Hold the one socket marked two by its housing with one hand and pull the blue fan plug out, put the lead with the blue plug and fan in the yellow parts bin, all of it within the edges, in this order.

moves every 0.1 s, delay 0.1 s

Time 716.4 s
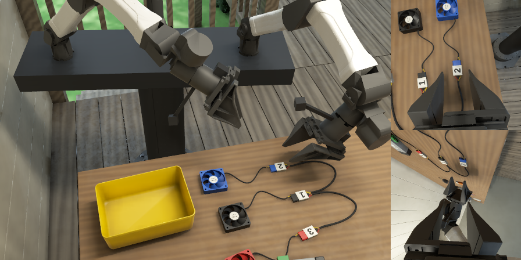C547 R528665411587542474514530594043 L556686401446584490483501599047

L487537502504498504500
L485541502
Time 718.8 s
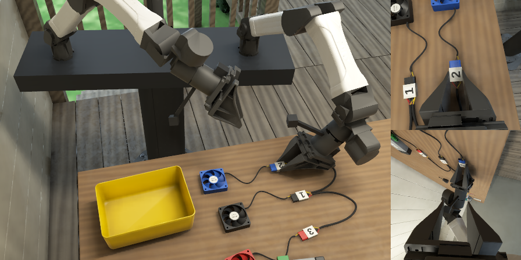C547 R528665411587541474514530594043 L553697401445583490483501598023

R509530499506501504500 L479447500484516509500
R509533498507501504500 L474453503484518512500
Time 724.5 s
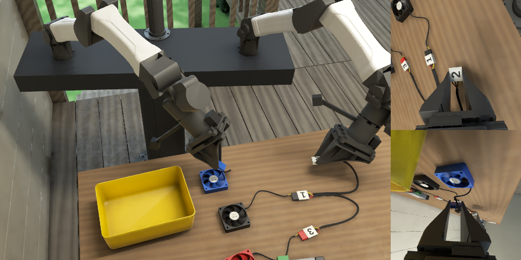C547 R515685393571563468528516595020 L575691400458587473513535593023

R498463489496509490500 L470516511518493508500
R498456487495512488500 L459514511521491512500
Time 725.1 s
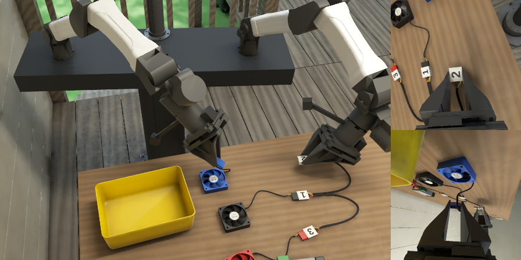C547 R513681392571559461538514591020 L565692401453587483503520598023

R499427482493522476500 L461517507522487514500
R500423484493521475500 L470521503517489511500
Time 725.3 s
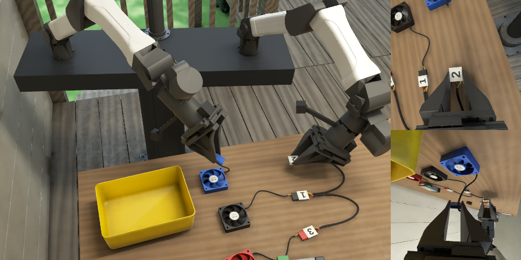C547 R513676391572554455546513588020 L559693401449585488497512599023

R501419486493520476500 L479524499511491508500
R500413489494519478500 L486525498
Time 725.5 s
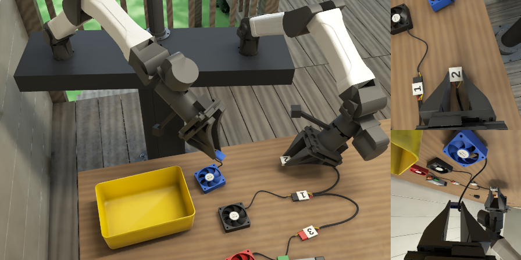C547 R513670389571547448554510584020 L555694402446584492492504600023

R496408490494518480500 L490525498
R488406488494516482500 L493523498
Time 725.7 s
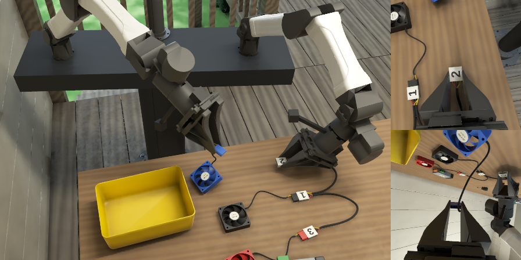C547 R513663388571540442561507579020 L553696402445583494489500599023

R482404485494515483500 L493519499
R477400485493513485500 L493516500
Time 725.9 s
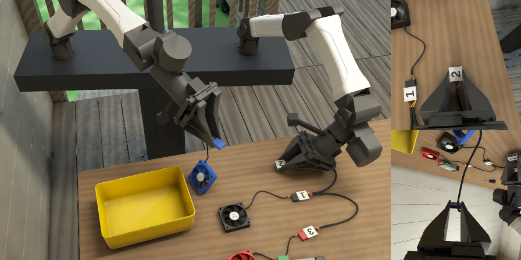C547 R512655387569536437567504575020 L553698401444583493487500599023

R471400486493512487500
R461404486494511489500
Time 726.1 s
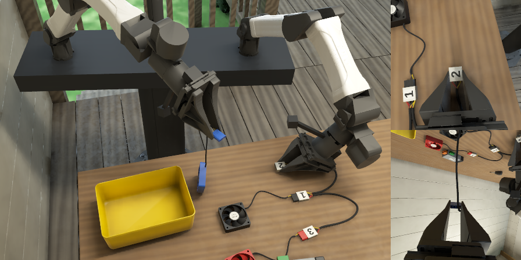C547 R511647385567531433570502571020 L553699401445583493487500599023

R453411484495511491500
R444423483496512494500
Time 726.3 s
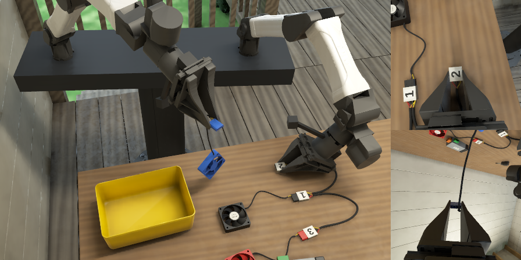C547 R508637383566526429573501568020 L553699401445583492487500599023

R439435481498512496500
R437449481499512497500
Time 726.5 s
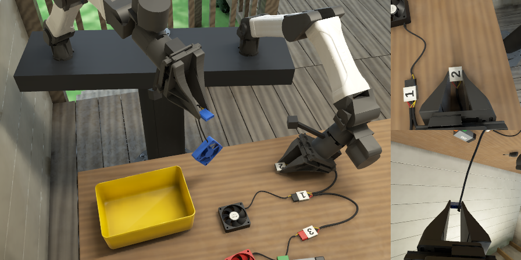C547 R502627380563523426576500565020 L553699401445583492487500599023

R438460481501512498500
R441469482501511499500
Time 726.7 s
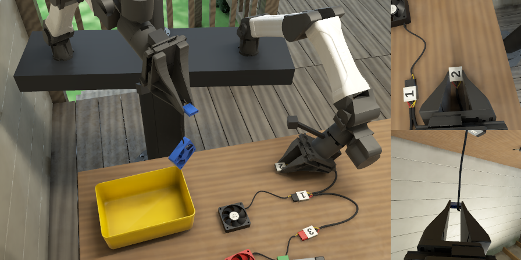C547 R494622377560522423579500561020 L553699401445583492487500599023

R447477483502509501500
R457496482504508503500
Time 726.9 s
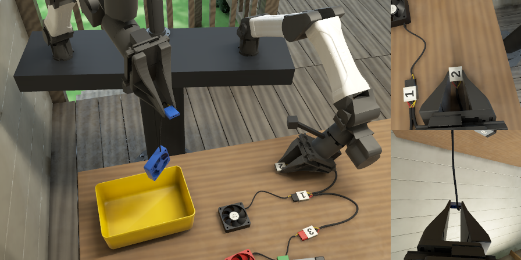C547 R486621373555524420582499557020 L553699401445583492487500599023

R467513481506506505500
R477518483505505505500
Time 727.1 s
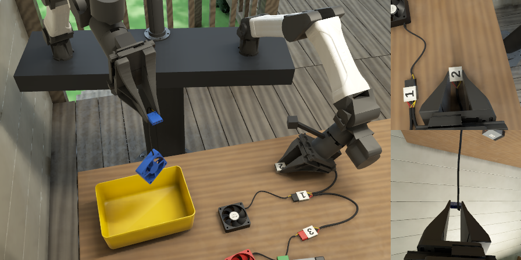C547 R480621370551526418585500553020 L553699401445583492487500599023

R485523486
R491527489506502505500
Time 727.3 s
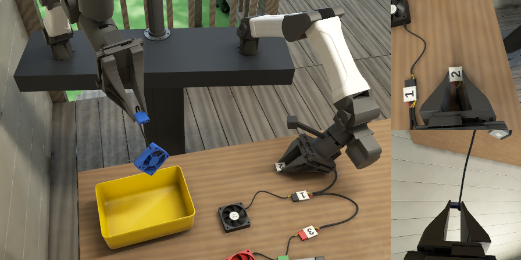C547 R475619368549527417586500551020 L553699401445583492487500599023

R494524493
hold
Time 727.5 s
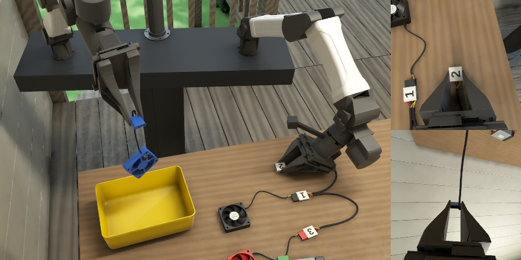C547 R474622367548529417587500550020 L553699401445583492487500599023

hold
hold
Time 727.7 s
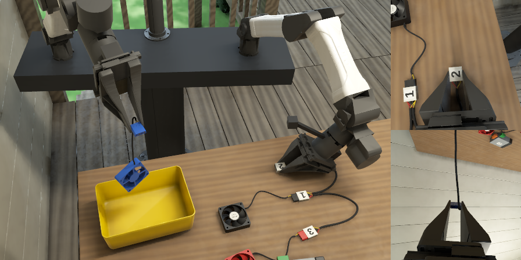C547 R474625366547532418587500550020 L553699401445583492487500599023

hold
hold
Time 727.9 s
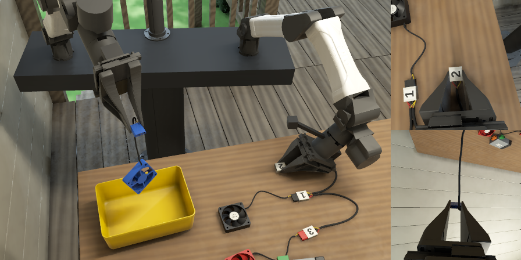C547 R474625367547533418587500550020 L553699401445583492487500599023

hold
hold
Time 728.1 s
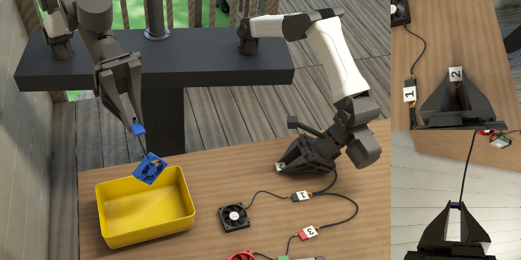C547 R474625367547533418587500550020 L553699401445583492487500599023

hold
hold
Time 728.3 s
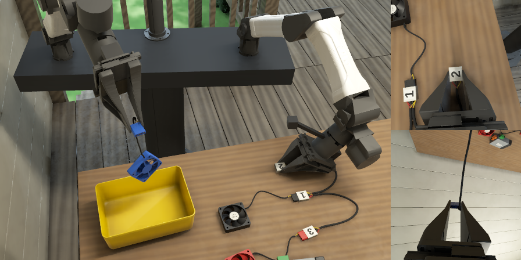C547 R474625367547533418587500550020 L553699401445583492487500599023

hold
hold
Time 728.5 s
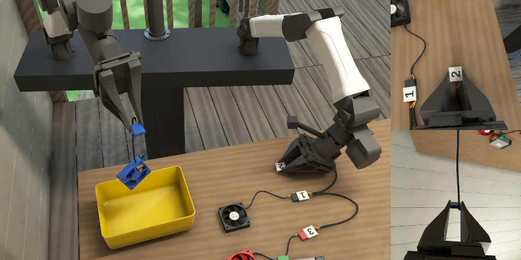C547 R474625367547533418587500550020 L553699401445583492487500599023

hold
hold
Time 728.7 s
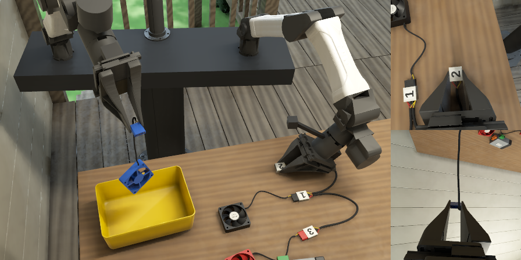C547 R474625367547533418587500550020 L553699401445583492487500599023

hold
hold
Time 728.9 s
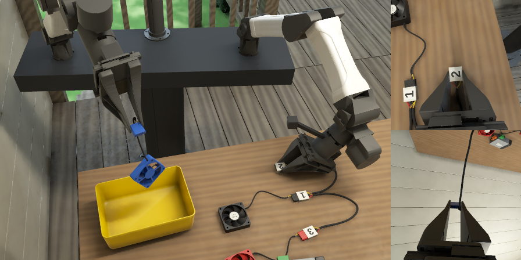C547 R474625367547533418587500550020 L553699401445583492487500599023

hold
hold
